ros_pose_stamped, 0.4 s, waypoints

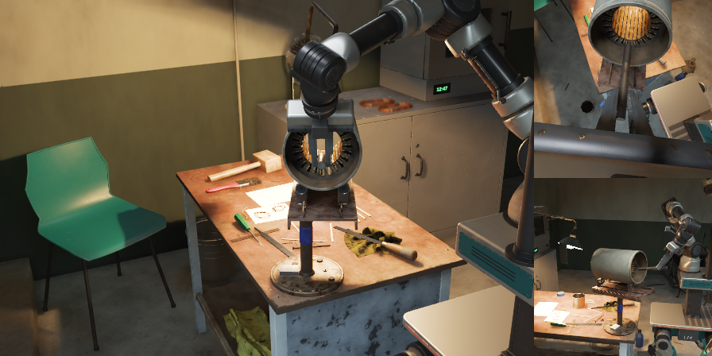R 235 423 433, 48 -25 -84, -46 -89 0, 17. Camera -844 960 868, 87 -33 -37, -37 -93 -4
pose: {position: {x: 0.2346, y: 0.4232, z: 0.4328}, orientation: {x: 0.933, y: -0.227, z: 0.272, w: 0.067}}
gripper: {position: 0.0171}

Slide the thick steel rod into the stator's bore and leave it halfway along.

pose: {position: {x: 0.3571, y: 0.3602, z: 0.3890}, orientation: {x: 0.913, y: -0.220, z: 0.333, w: 0.083}}
gripper: {position: 0.0000}
